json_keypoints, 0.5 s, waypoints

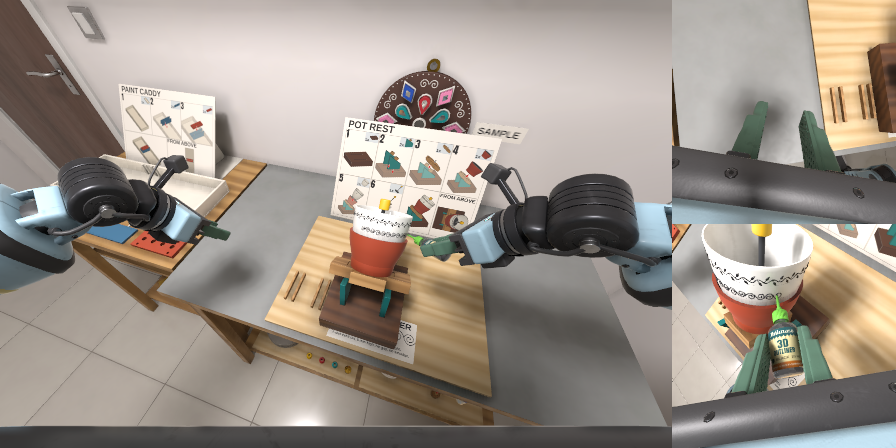R 458 -179 987, 40 49 -78, 59 -79 -20, 29. L 526 249 955, 43 -32 -85, -59 -81 1, 34. Base. Head 0 47. Camera 178 0 1345, 68 0 -73, 0 -100 0
{"right": {"points": [409.8, -237.7, 1079.7, 443.3, -159.7, 991.5, 472.0, -198.1, 981.9]}, "left": {"points": [474.5, 287.4, 1056.3, 510.0, 227.6, 954.9, 541.7, 271.0, 954.6]}, "base": [0.0, 0.0, 0.000], "head": [0.000, 0.819]}

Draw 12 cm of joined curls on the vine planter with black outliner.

{"right": {"points": [410.3, -237.9, 1074.9, 444.4, -160.8, 986.4, 471.5, -197.1, 977.3]}, "left": {"points": [474.7, 287.5, 1056.2, 510.2, 227.8, 954.8, 541.8, 271.1, 954.5]}, "base": [0.0, 0.1, 0.000]}
